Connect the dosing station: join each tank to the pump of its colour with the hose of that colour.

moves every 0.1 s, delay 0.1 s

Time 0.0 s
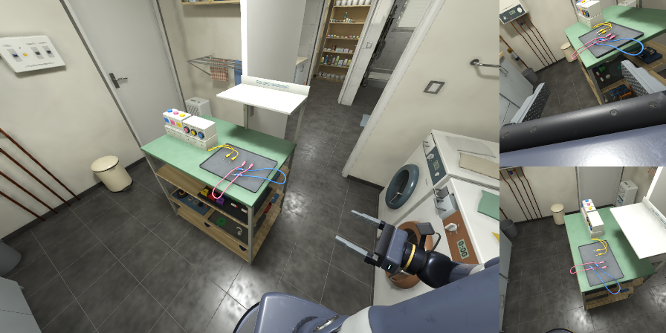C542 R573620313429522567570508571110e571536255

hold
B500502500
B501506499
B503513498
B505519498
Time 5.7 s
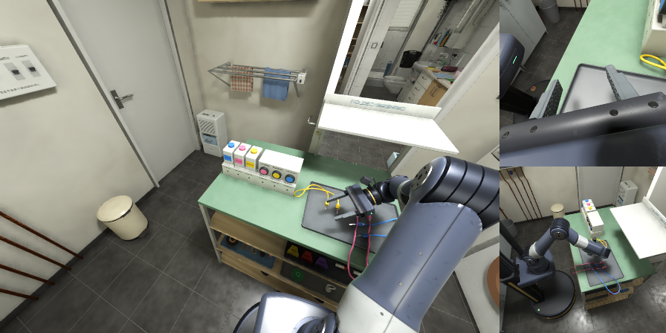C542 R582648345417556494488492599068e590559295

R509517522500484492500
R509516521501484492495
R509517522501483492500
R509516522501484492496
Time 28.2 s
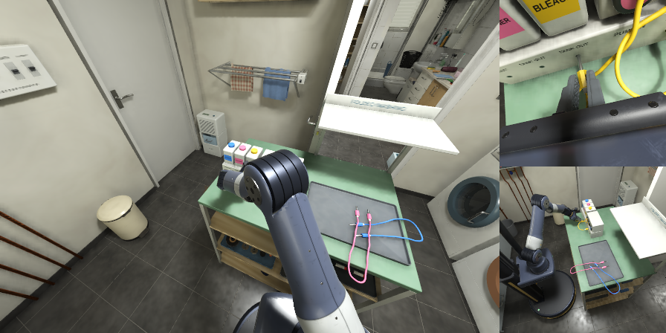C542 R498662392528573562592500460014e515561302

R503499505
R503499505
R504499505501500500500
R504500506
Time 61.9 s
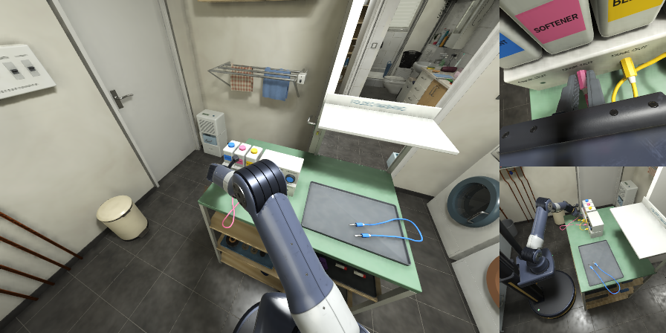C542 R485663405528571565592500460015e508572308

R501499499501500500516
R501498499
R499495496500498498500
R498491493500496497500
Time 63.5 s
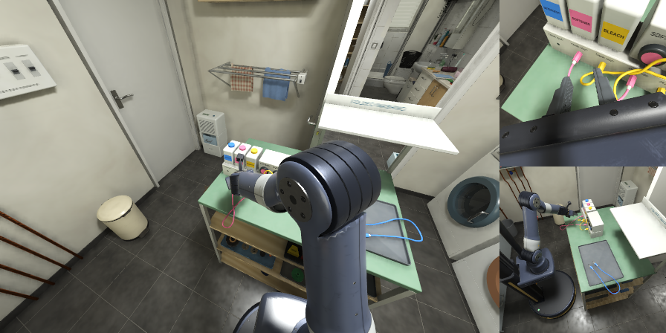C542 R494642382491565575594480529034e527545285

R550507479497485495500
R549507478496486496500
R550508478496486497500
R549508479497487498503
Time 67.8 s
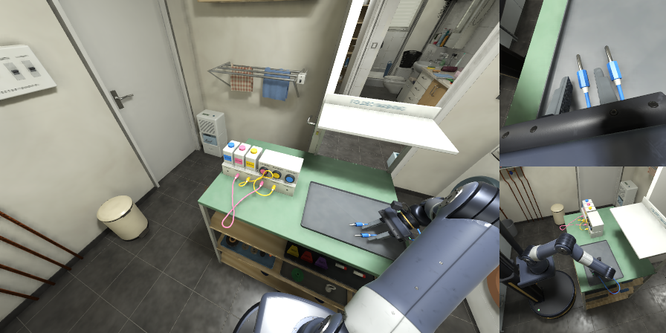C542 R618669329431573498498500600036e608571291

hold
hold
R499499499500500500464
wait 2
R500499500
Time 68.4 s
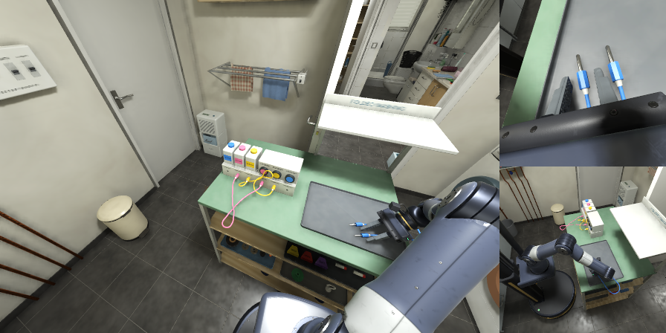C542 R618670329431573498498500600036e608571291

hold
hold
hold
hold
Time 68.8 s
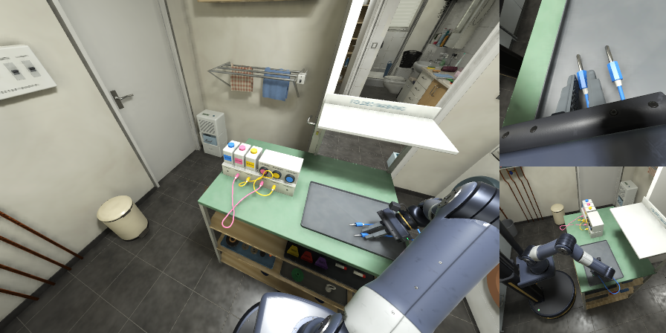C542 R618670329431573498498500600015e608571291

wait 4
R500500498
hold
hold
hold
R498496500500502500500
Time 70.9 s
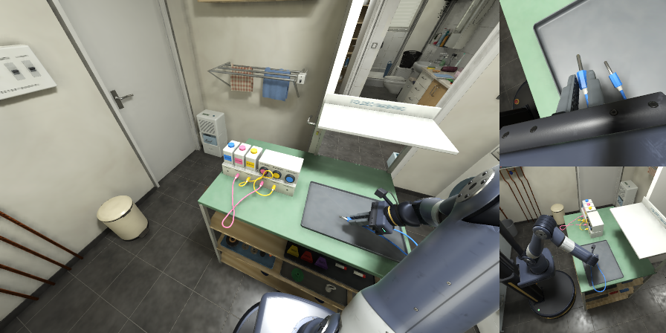C542 R601656338451580535558500581015e587548278

R472500511499518498500
R473500511499518498500
R471500511499519498500
R470499512499518498500
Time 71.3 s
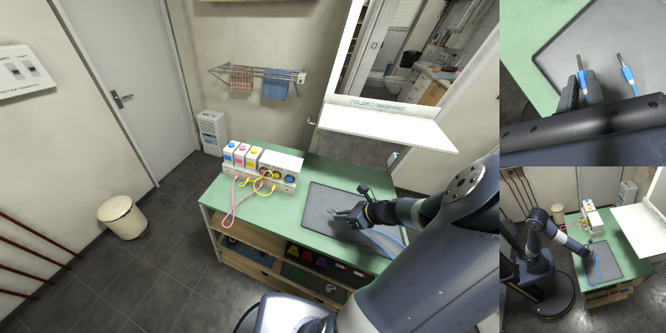C542 R589656343465582545578499562015e576542276

R468499512500518498500
R467500513501518498500
R466500513502518498500
R464499513502518499500
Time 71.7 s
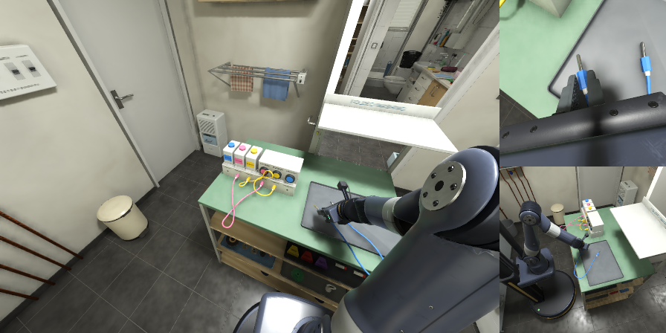C542 R573656349484583554594496535015e562538273

R462499513503519499500
R463498514504518499500
R463498515505517500500
R463499515505517500500
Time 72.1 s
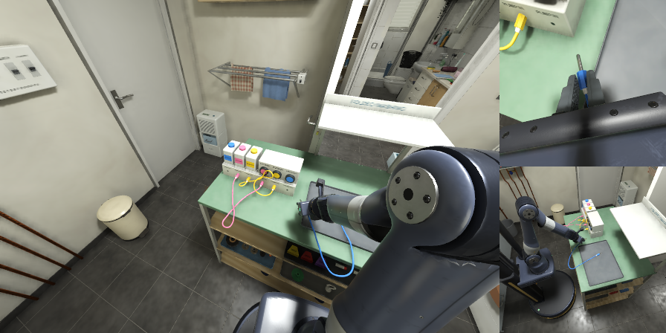C542 R556656355501580560600494507015e552537274

R464499515506517500500
R468502517507517500500
R475506518506517500500
R486510517505516501500
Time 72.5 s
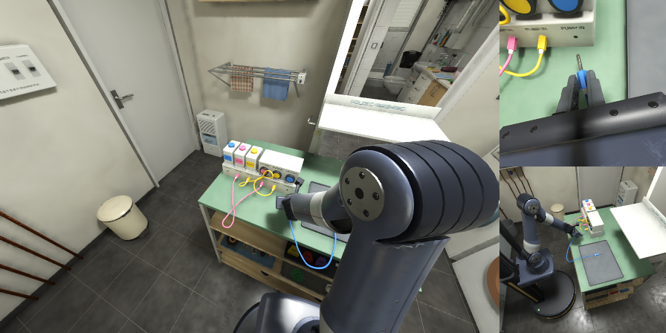C542 R542657363518574565598494480015e542541282

R497512515503514502500
R503511511502511503500
R504508507501508503500
R503505504501505502500
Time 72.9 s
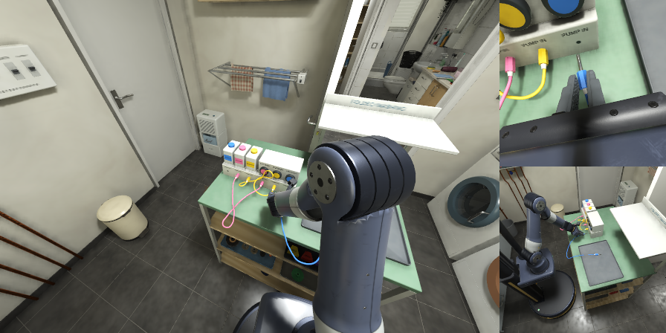C542 R541662367526573563593498464015e538544289

R503503503500504502500
R502501501500502501500
hold
hold
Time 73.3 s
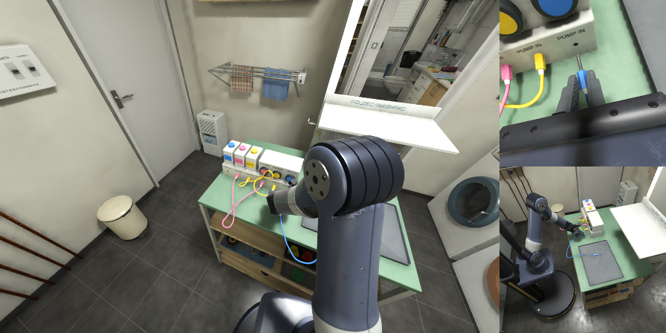C542 R542663369527573563592500460015e537546291

hold
hold
hold
R502500499
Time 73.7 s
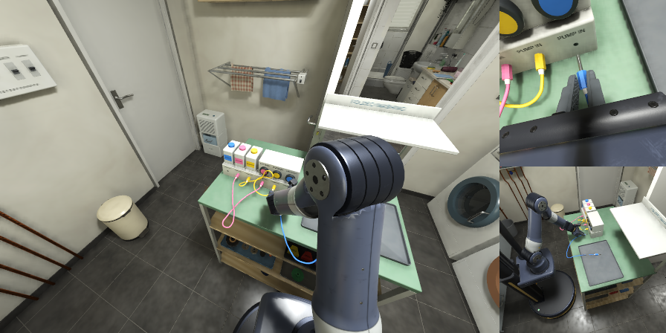C542 R542663369527573563592500460015e537546291

hold
hold
hold
hold
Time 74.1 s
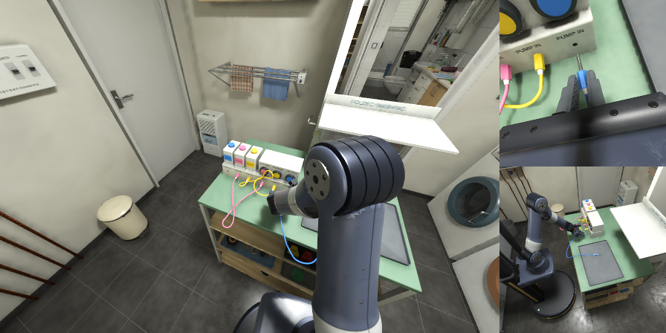C542 R542663368527573563592500460015e538546291

R501499500
R502498502
R502497504
R503497505500501500500
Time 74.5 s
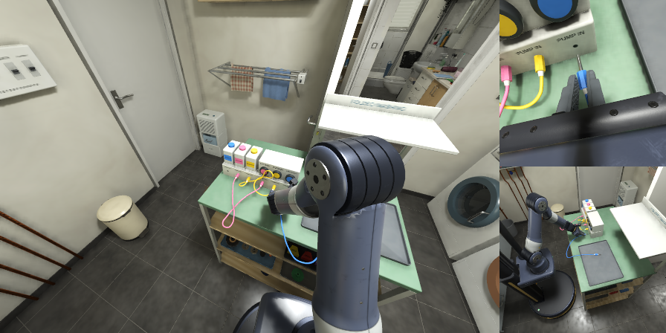C542 R543663369527573563592500460015e538546291

R503497505
R503497504
R503498504
R503499504
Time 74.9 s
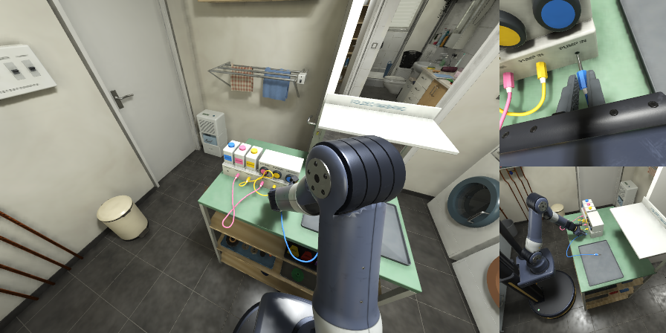C542 R544662371528573562591500460015e538546292

R503500504
R503499505
R503499505
R503499504
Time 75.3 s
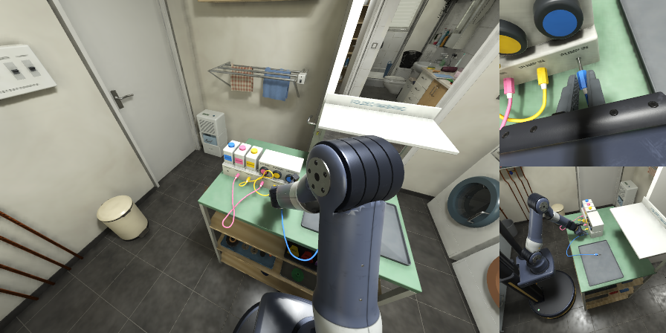C542 R545662374528573562591500460015e539547293

R503499504
R503499506
R504499507
R504499508
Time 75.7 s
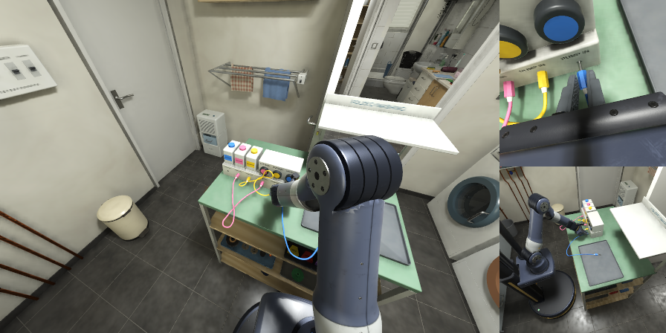C542 R545662376528574562591499460015e539547294

R504499507
R504498507
R505498509
R506498511
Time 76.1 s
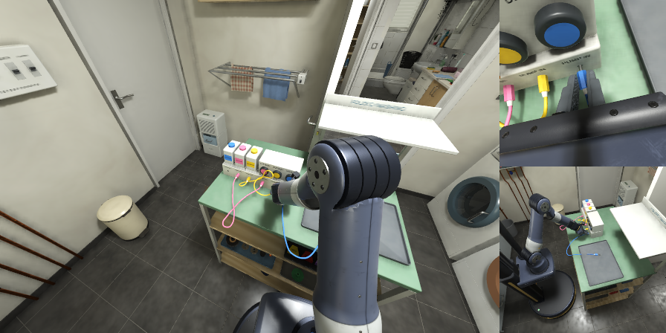C542 R546662377527574561592500460015e540548295

R506498512
R506498512
R505498509
hold
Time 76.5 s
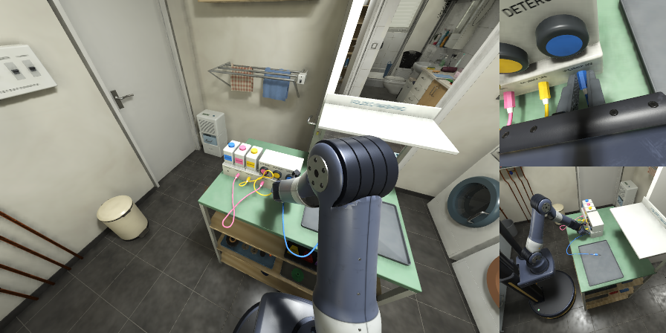C542 R547662379527574561592499460015e541548296

hold
R502498502
R500499498
R500499497
hold
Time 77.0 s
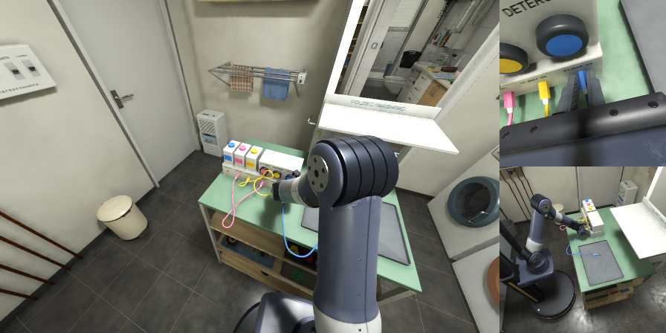C542 R547662379528573562592500460015e540548296

hold
R500499498500500500515
R500499499
R500495497
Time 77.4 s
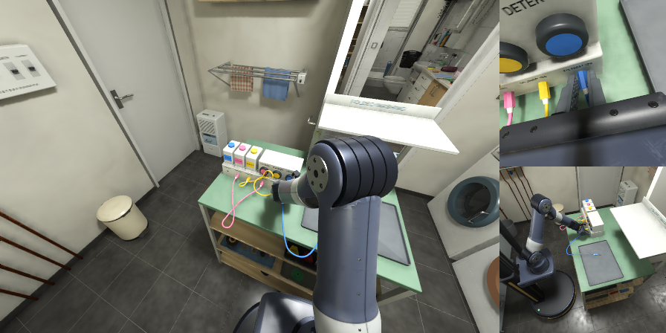C542 R547662379528573562592500460025e540548296

R499489493
R500481486500502500500
R503475481500504500503
R515479477500505500500
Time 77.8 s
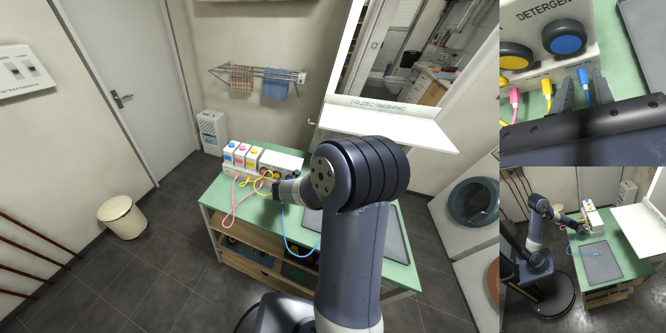C542 R547656375529573562591500458033e541544288

R529488475500506500503
R540498475500508501500
R545505477500509500500
R547508477499509500500
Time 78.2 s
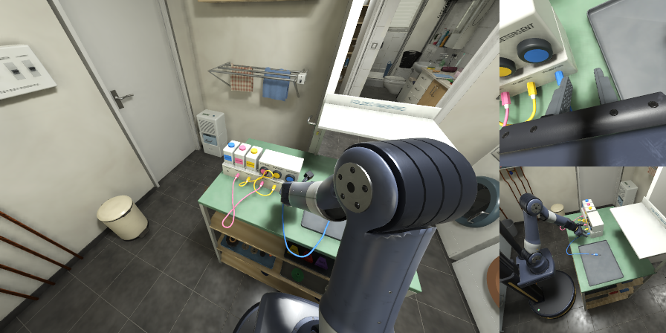C542 R558652366534573559587500450036e545540282

R547508478499509500504
R548508477500509500500
R546508478500509500500
R540507480500508500500
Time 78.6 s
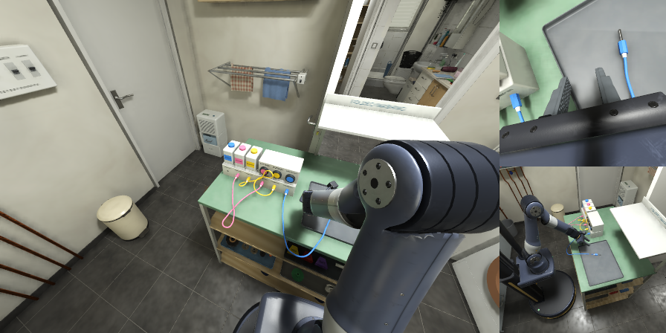C542 R581656356542574553578500438040e554540281

R532505484500507500500
R523504488500505500500
R514502493500503499503
R506501497
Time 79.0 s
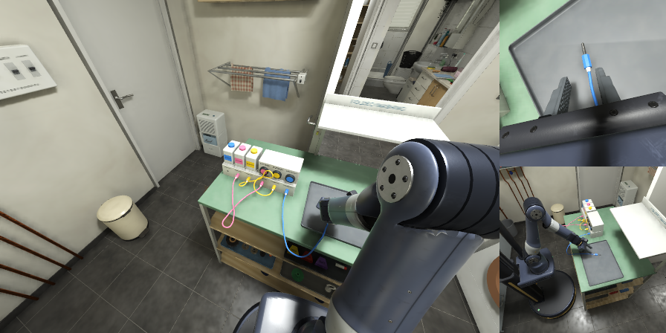C542 R593658350546574550573501432040e557540281

R502500499
hold
hold
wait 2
R503502502500500500497
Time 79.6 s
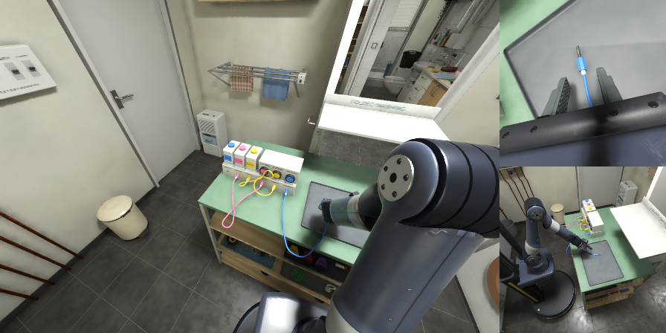C542 R594658349547573549572500431043e558540281

R505506506500500500494
R508511510
R511514512
R511515512
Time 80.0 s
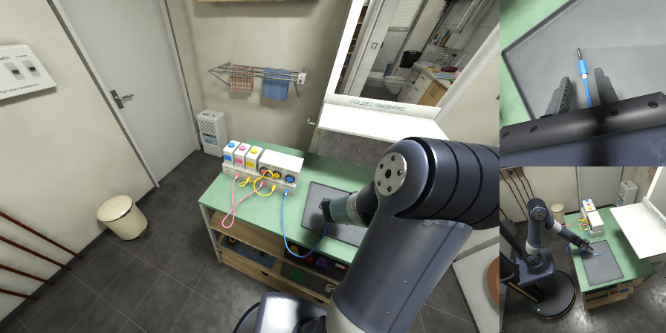C542 R596661352547574549572500431037e559543285

R508514509
R506512507
R505509504
R503506502
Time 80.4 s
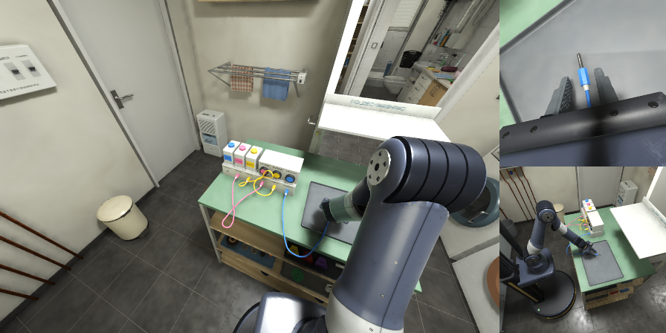C542 R600668357547574549572500431037e563547293

R502504501
hold
hold
hold
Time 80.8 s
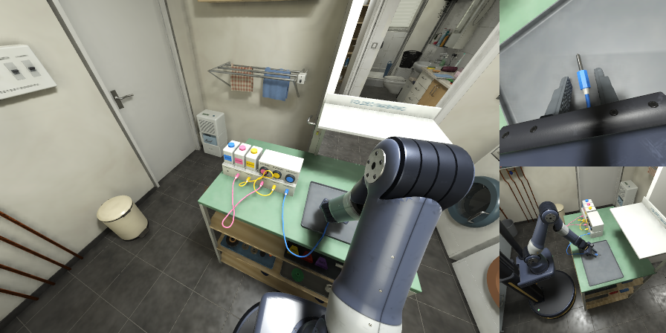C542 R601670358547573549572500431037e564549295

R500499499500500500463
hold
hold
hold
hold
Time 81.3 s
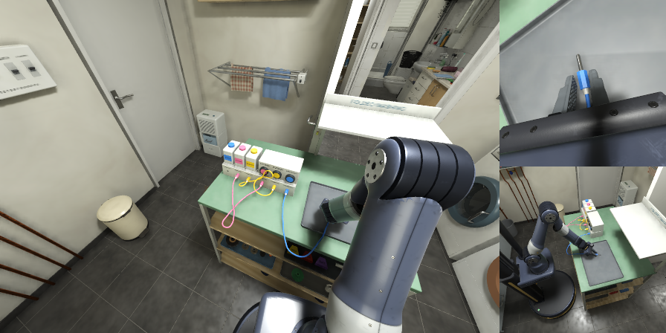C542 R601670358547573549572500431017e564549295

hold
hold
hold
R500495499
R498488500
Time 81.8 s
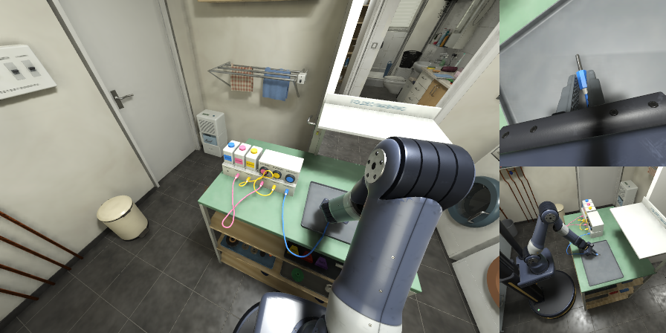C542 R601669358547573549572500431015e564548294

R494479501
R489472501501499500500
R480470502501498500500
R470473503500497500500
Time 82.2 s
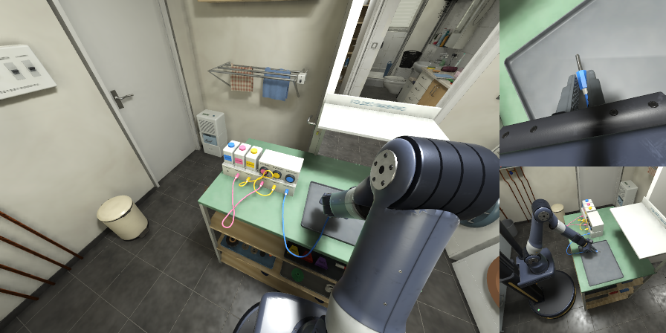C542 R596658358546573550573500432015e559543286

R459481504500497500500
R450488504500496501500
R447492504500496501500
R448493504500497500500
